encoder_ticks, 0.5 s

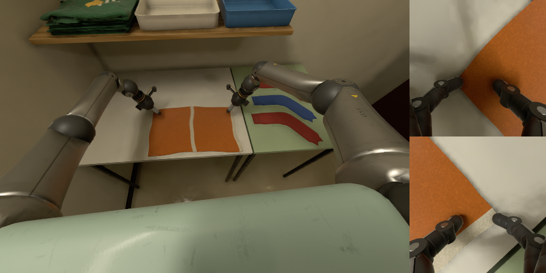R joints 75 32 -93 58 -56 0 158, 701 -233 775, 23 21 -95, 72 -69 2, 37, tips 0 -29 145, 23 100 131, 0 27 146, -23 103 129. L joints 61 21 -47 36 -68 -26 126, 730 221 774, 23 -24 -94, -75 -67 -2, 37, tips 0 28 145, 23 -99 132, 0 -26 146, -23 -103 129. Torso joints 722. Base. Head -6 59. Camera 124 -8 1433, 51 -6 -86, -11 -99 0
2898,2411,992,2706,1409,2049,3850,37,0,-29,145,23,100,131,0,27,146,-23,103,129,2747,2283,1515,2461,1275,1749,3478,37,0,28,145,23,-99,132,0,-26,146,-23,-103,129,722,0,0,2048,1976,2717

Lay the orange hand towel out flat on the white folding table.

2898,2410,992,2705,1410,2050,3849,37,0,-29,145,23,104,128,0,27,147,-23,102,129,2743,2287,1516,2472,1273,1747,3484,37,0,29,145,23,-103,128,0,-27,147,-23,-103,129,722,0,0,2048,1976,2717
